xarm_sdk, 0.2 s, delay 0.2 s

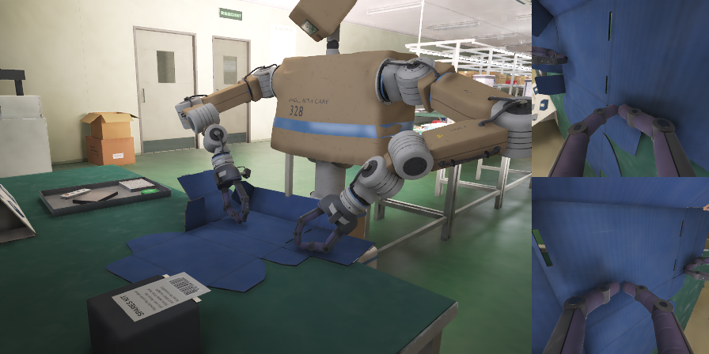R 357 -14 821, 3 53 -85, -5 85 53, 3, tips 0 -9 145, 0 11 147. L 354 211 817, 26 -63 -73, -29 67 -68, 0, tips 0 5 144, 0 -10 147. Base. Camera 950 749 1159, -65 -73 -23, -75 66 1
right.set_servo_cartesian([357.4, -14.2, 820.5, 148.0, 3.2, -178.4])
right.set_gripper_position(20)
right.move_thumb(0.0, -9.0, 144.7)
right.move_index(0.0, 10.6, 146.7)
left.set_servo_cartesian([353.6, 211.3, 817.3, -137.2, -0.6, -157.3])
left.set_gripper_position(0)
left.move_thumb(0.0, 5.2, 143.7)
left.move_index(0.0, -10.2, 146.9)
base.move(0.0, 0.0, 0.0)

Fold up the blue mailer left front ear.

right.set_servo_cartesian([356.6, -37.7, 813.3, 148.6, 3.0, -184.5])
right.set_gripper_position(159)
right.move_thumb(0.0, -29.1, 151.7)
right.move_index(0.0, 10.1, 147.0)
left.set_servo_cartesian([379.4, 188.6, 814.2, -137.2, -0.8, -163.7])
left.set_gripper_position(90)
left.move_thumb(0.0, 20.5, 148.8)
left.move_index(0.0, -10.5, 146.6)
base.move(-0.1, 0.0, 0.0)
